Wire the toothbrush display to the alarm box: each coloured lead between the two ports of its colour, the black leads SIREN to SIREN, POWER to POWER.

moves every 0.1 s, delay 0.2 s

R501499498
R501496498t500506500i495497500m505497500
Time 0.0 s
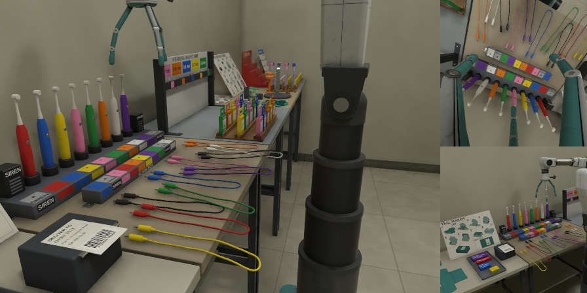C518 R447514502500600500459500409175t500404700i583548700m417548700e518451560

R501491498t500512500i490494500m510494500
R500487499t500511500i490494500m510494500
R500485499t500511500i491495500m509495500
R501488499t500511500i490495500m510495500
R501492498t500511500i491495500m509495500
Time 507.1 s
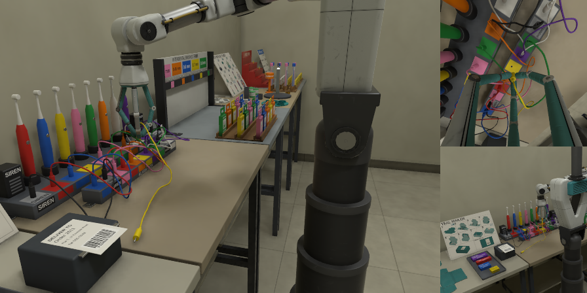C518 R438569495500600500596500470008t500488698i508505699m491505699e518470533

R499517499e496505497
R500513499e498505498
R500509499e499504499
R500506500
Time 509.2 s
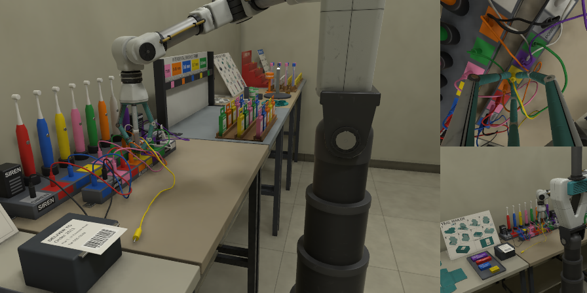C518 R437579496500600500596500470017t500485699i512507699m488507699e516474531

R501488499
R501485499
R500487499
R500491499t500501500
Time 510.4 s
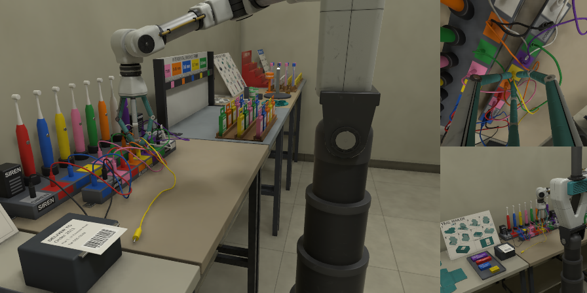C518 R437575496500600500596500470010t500491700i510506699m489506699e516472532

Rt500505500i496498500m499500500
Rt500500499i496498500m499500500
Rt500499499i495497500
Rt500504499i497498499m504497499
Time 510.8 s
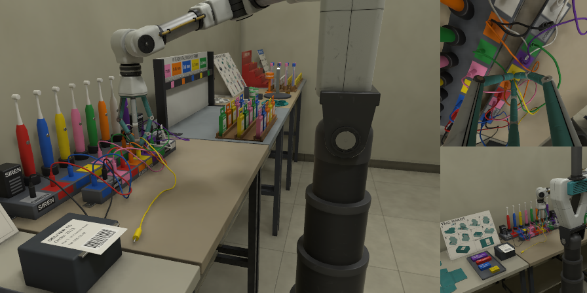C518 R437574496500600500596500470004t500495700i506504700m490507700e516472532

Rt500509498i493496496m509495497
Rt500507498i495497496m507496497
Rt500507498i493496497m508495497
Rt500508497i492495496m509494496
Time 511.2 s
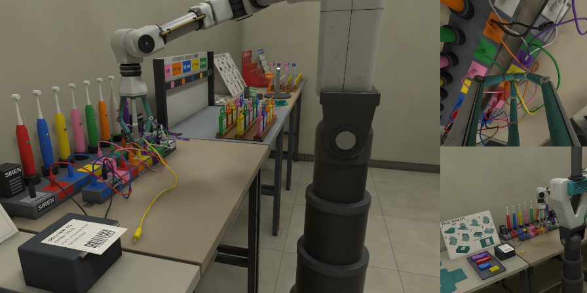C518 R437575496500600500596500470002t500496699i505503699m490506700e516472532

R501499498i491495496m510494496
R501502498t500508497
R501506498
R502510499
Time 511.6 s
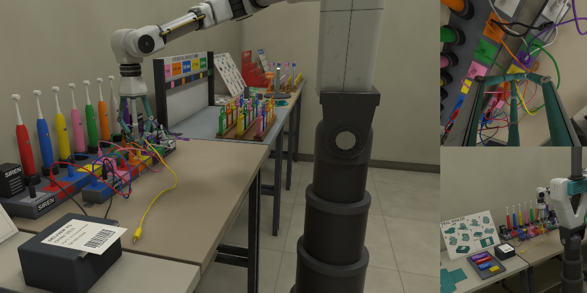C518 R437575496500600500596500470001t500496699i504503699m490506699e516472532

R503514499t500509497i490494497m511493496
R503516499t500510496i489493496m513492495
R503517499t500511496i487493496m514491495
R503517498
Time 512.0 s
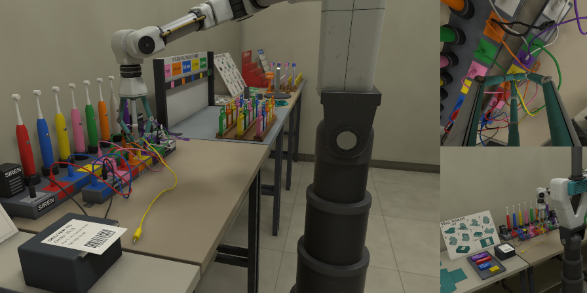C518 R437575496499600500596501470001t500496699i504503697m490506699e516473532

R504518498
hold
R504514497
R503510497
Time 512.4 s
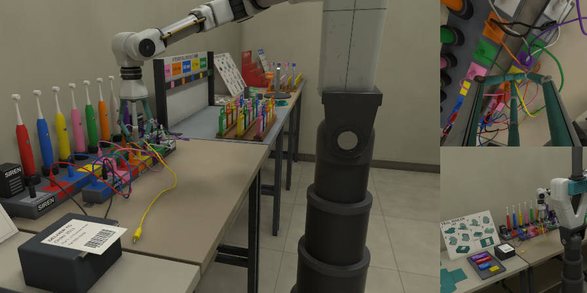C518 R437577496499600500596501470000t500495699i504501697m491506699e516474531

R503507497
R503505497
R503504497
Ri487494496
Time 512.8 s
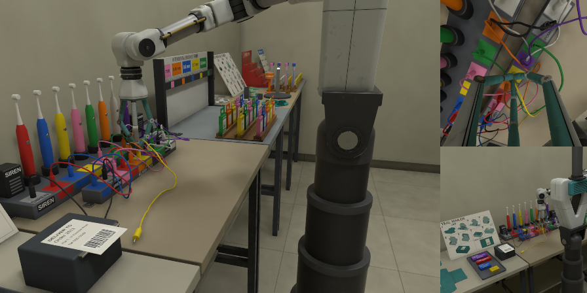C518 R437577496499600500596501470000t500495699i504501697m491506699e516474531

hold
hold
R503501498t500510496i489495497m511493495
R503499498t500501498i497500500m504497498
